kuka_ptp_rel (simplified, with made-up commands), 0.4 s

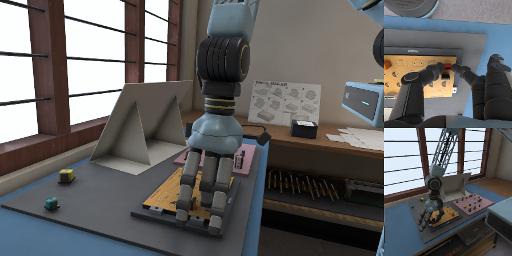R joints -16 44 28 124 -48 21 -10, 463 356 69, -1 7 -100, -4 100 7, 15, tips 0 -20 175, 30 103 174, 0 18 177, -30 95 175. Torso joints 597. Base. Camera 347 827 330, 33 -92 -23, -94 -35 6

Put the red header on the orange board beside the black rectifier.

PTP_REL {A1 -0.12, A2 0.14, A3 -0.15, A4 -0.08, A5 -0.08, A6 -0.09, A7 0.06}
GRIP(0.2)
